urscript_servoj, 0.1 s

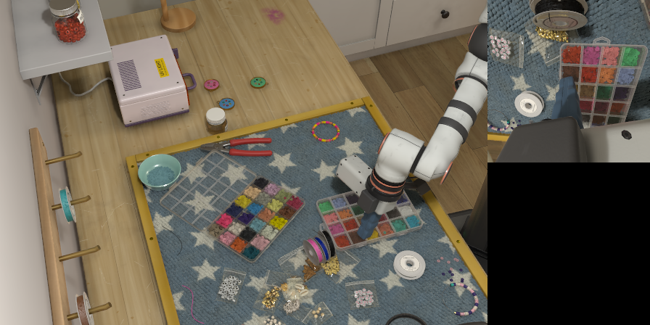R joints 6 4 67 -2 -60 24, 415 -271 33, 24 -10 -97, -39 -92 0, 0. Torso joints 930. Camera 1138 -58 1089, -54 -37 -76, -53 85 -4
servoj([0.1069, 0.0665, 1.1708, -0.0425, -1.0420, 0.4199])
rq_move(255)
set_torso([0.930])

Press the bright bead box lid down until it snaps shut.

servoj([0.0692, 0.0734, 1.3044, -0.0327, -1.1435, 0.4166])
